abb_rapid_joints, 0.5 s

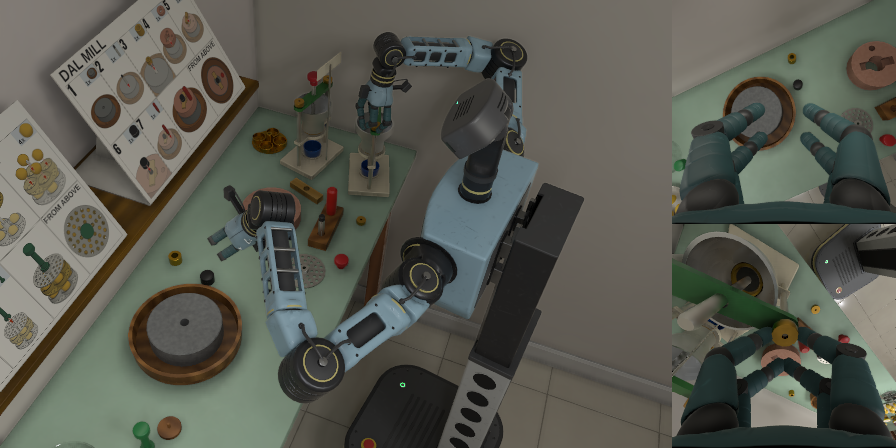R joints 130 72 -113 116 -70 89 80, 420 -272 257, 9 14 -99, -81 59 1, 20, tips 19 -17 130, 19 19 131, -19 4 126, -19 -5 126. L joints 112 81 -88 128 -94 81 -59, 466 282 300, 55 -7 -83, -27 -96 -10, 39, tips 18 27 131, 19 -28 131, -19 -27 131, -19 27 131. Torso joints 732. Base. Camera -149 1011 1386, 31 -61 -73, -87 -49 4
T_ROB_R: MoveAbsJ [130.0,71.5,-113.1,116.1,-70.2,89.2,79.7], vmax, fine, tool0;
T_ROB_R: g_MoveTo 19.6;
T_ROB_R: Set_thumb [19.0,-16.7,129.7];
T_ROB_R: Set_index [18.6,19.0,130.7];
T_ROB_R: Set_middle [-18.6,4.3,126.4];
T_ROB_R: Set_ring [-18.6,-5.0,126.1];
T_ROB_L: MoveAbsJ [112.3,81.0,-87.9,128.1,-94.2,80.8,-59.3], vmax, fine, tool0;
T_ROB_L: g_MoveTo 38.8;
T_ROB_L: Set_thumb [18.1,27.3,131.3];
T_ROB_L: Set_index [18.6,-27.7,130.7];
T_ROB_L: Set_middle [-18.6,-27.1,130.8];
T_ROB_L: Set_ring [-18.6,27.3,130.6];
Set_torso [731.5];
Set_base [0.0,0.0,0.0];

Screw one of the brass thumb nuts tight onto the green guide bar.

T_ROB_R: MoveAbsJ [130.3,71.6,-113.1,116.9,-72.3,89.2,92.9], vmax, fine, tool0;
T_ROB_R: g_MoveTo 4.6;
T_ROB_R: Set_thumb [18.9,13.6,111.7];
T_ROB_R: Set_index [18.6,-27.9,95.7];
T_ROB_R: Set_middle [-18.6,-27.5,99.6];
T_ROB_R: Set_ring [-18.6,27.7,99.2];
T_ROB_L: MoveAbsJ [112.3,81.0,-87.9,128.1,-94.2,80.7,-59.4], vmax, fine, tool0;
T_ROB_L: g_MoveTo 39.4;
T_ROB_L: Set_thumb [18.1,27.2,131.3];
T_ROB_L: Set_index [18.6,-27.9,130.7];
T_ROB_L: Set_middle [-18.6,-27.1,130.7];
T_ROB_L: Set_ring [-18.6,27.5,130.6];
Set_base [0.0,0.1,0.0];
